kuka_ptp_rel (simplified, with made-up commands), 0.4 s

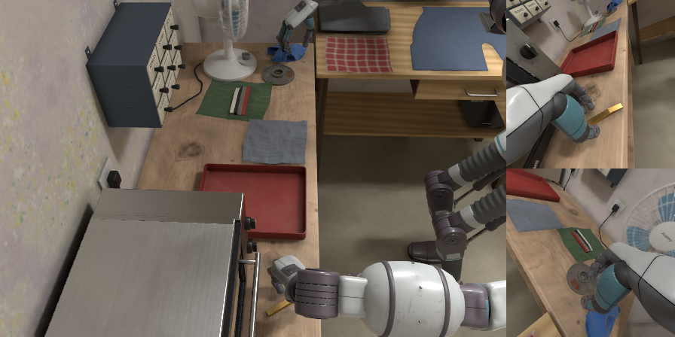R joints 85 79 -64 115 75 -51 11, 661 -380 934, 0 -1 -100, 89 45 -1, 47, tips 21 24 153, 30 92 155, 6 92 155. L joints 48 65 -15 83 97 -75 -59, 663 570 854, -1 1 -100, -55 83 1, 37, tips 22 -29 153, 30 -87 154, 6 -87 154. Torso joints 436. Base. Camera 677 1075 1855, 8 -67 -74, -100 -7 -4

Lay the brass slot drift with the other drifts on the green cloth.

R: GRIP(46.8)
L: PTP_REL {A1 1.00, A2 -0.60, A3 -0.39, A4 -1.10, A5 0.11, A6 -1.10, A7 -1.58}
L: GRIP(37.3)
